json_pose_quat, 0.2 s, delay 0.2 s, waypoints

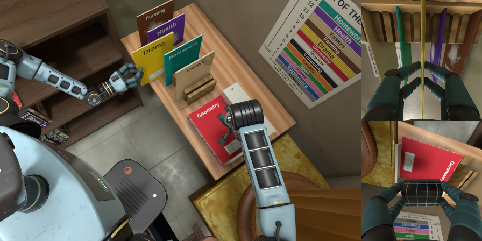R 546 -207 1029, 26 0 -96, 0 100 0, 67, tips 19 -41 132, 19 42 132, -19 42 132, -19 -41 132. L 516 243 911, 97 -25 -1, 25 97 -1, 0, tips 19 9 130, 19 -7 130, -19 -7 130, -19 9 130. Base. Camera 246 -188 1724, 25 18 -95, 65 -76 3
{"right": {"position": [0.546, -0.207, 1.029], "rotation": [0.132, 0.002, 0.991, -0.002], "gripper": 0.067, "thumb": [0.019, -0.041, 0.132], "index": [0.019, 0.042, 0.132], "middle": [-0.019, 0.042, 0.132], "ring": [-0.019, -0.041, 0.132]}, "left": {"position": [0.516, 0.243, 0.911], "rotation": [0.699, 0.085, 0.704, -0.091], "gripper": 0.000, "thumb": [0.019, 0.009, 0.130], "index": [0.019, -0.007, 0.130], "middle": [-0.019, -0.007, 0.130], "ring": [-0.019, 0.009, 0.130]}, "base": [0.000, 0.000, 0.000]}

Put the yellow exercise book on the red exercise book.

{"right": {"position": [0.547, -0.207, 1.029], "gripper": 0.052, "thumb": [0.019, -0.023, 0.130], "index": [0.018, 0.010, 0.126], "middle": [-0.019, 0.010, 0.126], "ring": [-0.018, -0.010, 0.126]}, "left": {"position": [0.447, 0.262, 0.916], "rotation": [0.704, 0.086, 0.700, -0.085], "thumb": [0.019, -0.012, 0.118], "index": [0.019, 0.023, 0.109], "middle": [-0.019, 0.025, 0.109], "ring": [-0.019, -0.022, 0.110]}}
